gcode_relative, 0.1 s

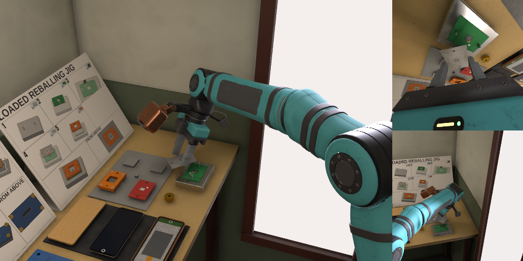R 804 -334 67, 21 31 -93, -84 55 -1, 49. Camera 227 512 800, 45 -72 -53, -85 -53 1

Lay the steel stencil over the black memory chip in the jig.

G91 G1 X-5.8 Y-1.3 Z-0.4 A0.7 B-0.4 C6.5 S46.4
